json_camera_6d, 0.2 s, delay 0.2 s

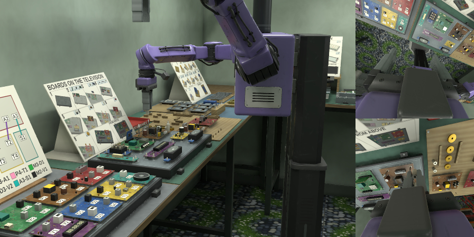R -125 -49 1846, -1 98 21, 33 -20 92, 13. L -106 -294 1308, -1 98 21, 13 -21 97, 94. Base. Camera 1275, 1 -98 -21
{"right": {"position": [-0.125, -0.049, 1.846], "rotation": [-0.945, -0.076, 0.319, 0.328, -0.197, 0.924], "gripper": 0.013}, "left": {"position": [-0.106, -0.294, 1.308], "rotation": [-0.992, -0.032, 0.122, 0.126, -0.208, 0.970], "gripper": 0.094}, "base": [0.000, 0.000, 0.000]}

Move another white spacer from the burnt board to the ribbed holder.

{"right": {"position": [-0.147, -0.029, 1.941], "rotation": [-0.944, -0.075, 0.321, 0.329, -0.198, 0.923], "gripper": 0.000}, "left": {"position": [-0.106, -0.294, 1.309], "rotation": [-0.992, -0.031, 0.122, 0.126, -0.208, 0.970], "gripper": 0.094}, "base": [0.000, 0.000, 0.000]}
